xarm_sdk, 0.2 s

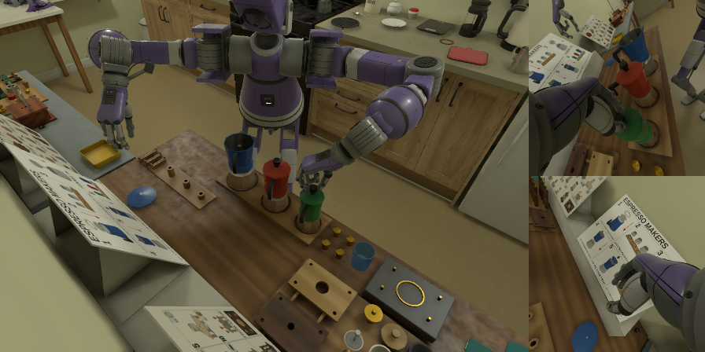R 458 -340 305, 0 0 -100, 100 0 0, 34, tips 15 23 124, 23 72 126, 6 72 125, -10 40 66. L 464 174 189, 4 0 -100, 9 100 0, 16, tips 15 -29 125, 25 -58 125, 7 -62 125, -10 -44 56. Base. Camera 1099 108 832, -71 -8 -70, -11 99 0
right.set_servo_cartesian([458.2, -339.6, 305.0, -179.8, 0.3, 90.1])
right.set_gripper_position(302)
right.move_thumb(15.1, 22.5, 124.1)
right.move_index(23.3, 71.6, 125.6)
right.move_middle(6.0, 71.7, 125.0)
right.move_ring(-10.0, 40.5, 65.8)
left.set_servo_cartesian([463.7, 174.2, 189.3, 179.8, 2.0, 175.0])
left.set_gripper_position(138)
left.move_thumb(14.6, -29.2, 124.5)
left.move_index(24.9, -57.8, 125.2)
left.move_middle(6.6, -61.7, 125.1)
left.move_ring(-10.0, -43.6, 55.8)
base.move(0.0, 0.0, 0.0)

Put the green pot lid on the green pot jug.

right.set_servo_cartesian([458.9, -339.7, 304.7, -179.8, 0.2, 90.1])
right.set_gripper_position(303)
right.move_thumb(14.5, 22.0, 124.1)
right.move_index(23.3, 71.5, 125.7)
right.move_middle(6.0, 71.9, 125.2)
right.move_ring(-10.2, 40.6, 65.3)
left.set_servo_cartesian([463.1, 173.8, 187.0, 180.2, 1.6, 148.3])
left.set_gripper_position(7)
left.move_thumb(18.3, -48.5, 118.5)
left.move_index(21.3, -45.1, 120.3)
left.move_middle(6.3, -56.6, 123.1)
left.move_ring(-10.0, -43.7, 55.8)
base.move(0.1, 0.1, 0.0)
